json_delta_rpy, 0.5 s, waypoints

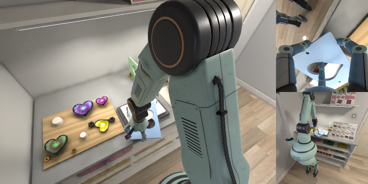R 328 25 908, 0 0 -100, 100 2 0, 79, tips 0 -41 146, 44 25 147, -44 25 146. Base. Head -27 46. Camera 42 174 1561, 62 -31 -72, -45 -89 0

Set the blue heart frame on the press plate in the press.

{"arm": {"position": {"x": -0.2, "y": 0.0, "z": 33.2}, "rotation": {"roll": 0.0, "pitch": 0.0, "yaw": 0.1}, "grip": 0.45, "thumb": {"thumb_x": 0.0, "thumb_y": 28.0, "thumb_z": -9.3}, "index": {"index_x": -36.0, "index_y": -20.0, "index_z": -11.8}, "middle": {"middle_x": 37.3, "middle_y": -21.0, "middle_z": -12.9}}, "head": {"pan": 0.0, "tilt": 0.1}}
